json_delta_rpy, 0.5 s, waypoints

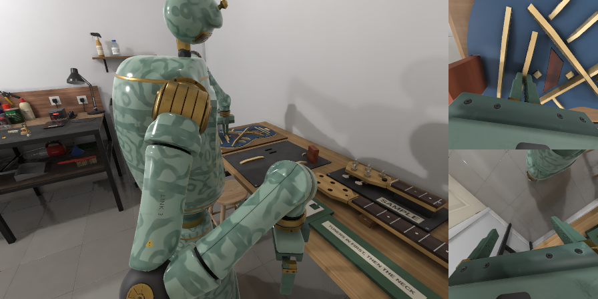R 242 -361 86, -1 1 -100, 18 98 1, 110. L 214 581 41, 0 0 -100, 99 13 0, 7. Base. Camera 101 -662 511, 7 90 -42, 99 -10 -4

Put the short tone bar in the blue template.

{"right": {"position": {"x": 0.1, "y": -0.2, "z": -0.1}}, "left": {"position": {"x": 0.5, "y": -4.1, "z": -11.3}, "rotation": {"roll": 0.1, "pitch": 0.0, "yaw": 0.1}, "grip": 0.00}, "base": {"forward": -0.1, "left": 0.1, "turn_left": 0.0}}
